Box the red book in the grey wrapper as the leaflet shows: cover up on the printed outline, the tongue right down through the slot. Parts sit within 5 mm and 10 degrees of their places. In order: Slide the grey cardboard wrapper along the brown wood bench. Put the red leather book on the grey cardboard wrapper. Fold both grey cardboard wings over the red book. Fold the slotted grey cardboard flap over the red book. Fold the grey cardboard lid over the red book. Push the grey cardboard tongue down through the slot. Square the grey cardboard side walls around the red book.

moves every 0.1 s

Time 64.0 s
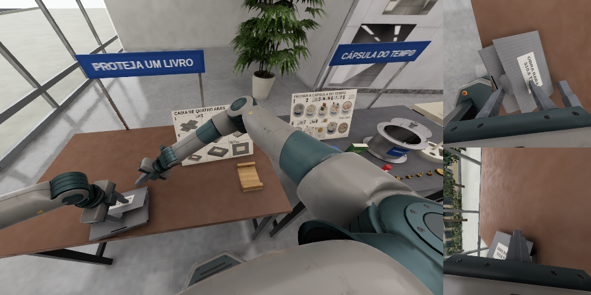C548 R401662342424565492564576507000e524573356 L401658307499599511489489599067e342570243

R521499517500505500500 L515502516499505500500 B500500519
R520499515500504500500 L514502514499504500500 B500500517
R518499513500504500500 L512502512499504501500 B500500514
R515499510 L510502510499503501500 B500500512
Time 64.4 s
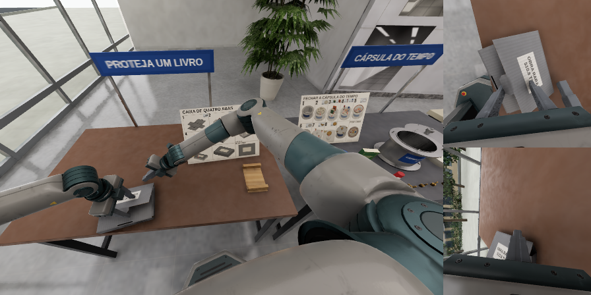C548 R407662347424565495565576504000e532576358 L405658312500599511493489599067e344571249

R512499508500502501500 L509502507499503501500 B500500509
R508499505 L507502505 B500500506
R506500503500501500500
hold
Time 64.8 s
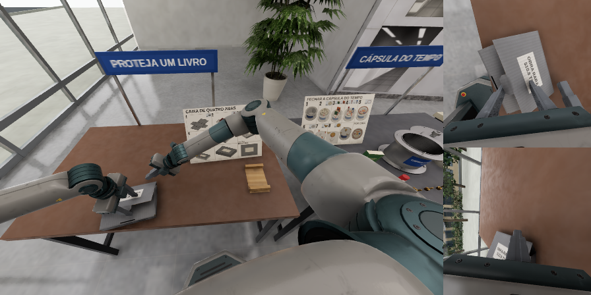C548 R410662349424564496564577503000e535577358 L406658314500599511495489599067e345572251

hold
hold
R495501496500495499500 L498497496501497500500
R489503494500490497500 L495496492501494500516
R480505496501487496500 L493496488501492500500
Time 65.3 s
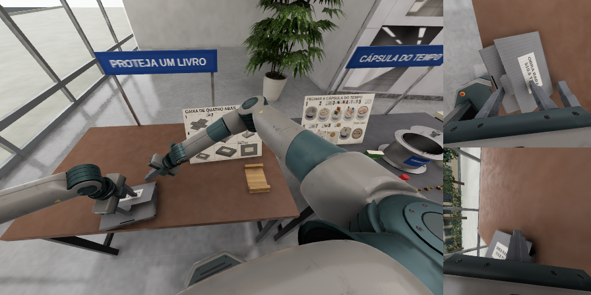C548 R408662348424565493565576505000e530572358 L406658313499599512492488599082e344572249

R474505499502487495500e406434471 L493498487501491501500
R469506501502488496500e412457463 L495500487501491501524
R470507497501491495500e432482465 L496502490504491501500
R475511493501494496500e454504473 L496505493507490502510
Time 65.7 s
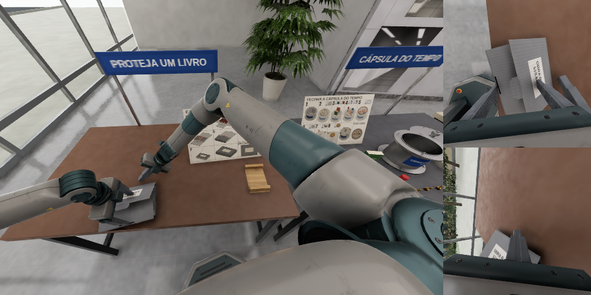C548 R399665348429569483567573516000e503555349 L404658310497599514483485597107e344572246

R482510492501498497500e473510482 L497506496509492502500
R490508492e484510489 L498507499511495503500
R496505493e492507494 L499505502510498503500
R500503494e497504497 L499504503508499503492
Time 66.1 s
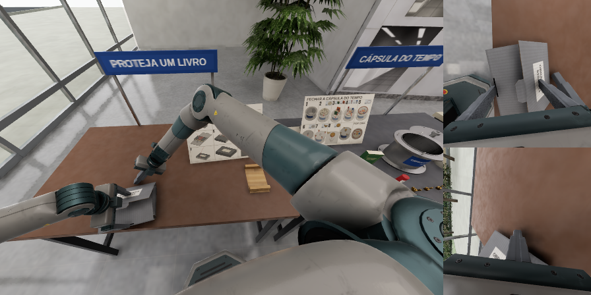C548 R393668346431571482568571518000e497558345 L403660309493596526476473593117e343575240

R502501494e501504500 L500502504506500502500
R503500495e500502500 L500502505504500501490
R503498495e501501501
R502496494e502498501 L499502505503500501500
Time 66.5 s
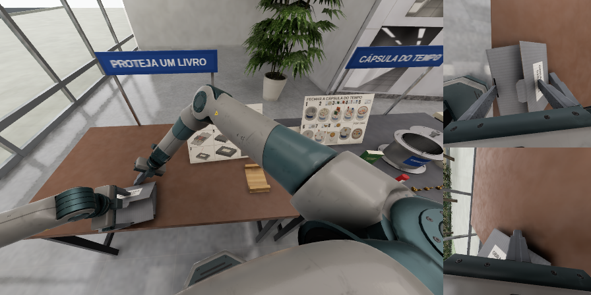C548 R394668344431571483568571518000e497558346 L402659310492595530477469592108e342576240

R502494493e502496501 L500503503502500501496
R503492491e501494501
R504492489e502495502
R504492488e503497503
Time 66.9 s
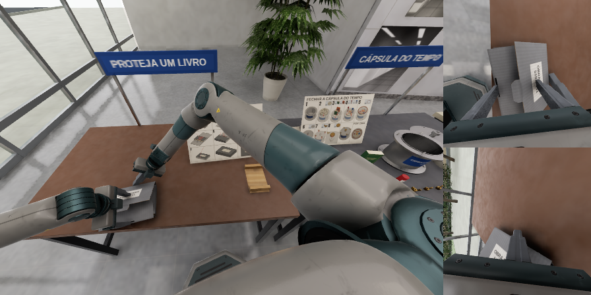C548 R394666342431571483568571518000e498556347 L402660310492595529477470592104e342576240

R504494486
R504497486
R504500487
R504502488
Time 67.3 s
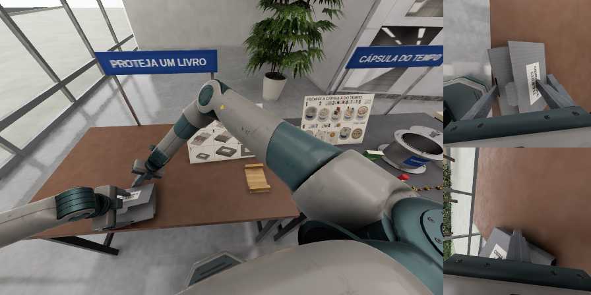C548 R395665339431571483568571518000e501556348 L402659310492595529477469592104e342576240

R503503491
hold
hold
L499502503502500500500
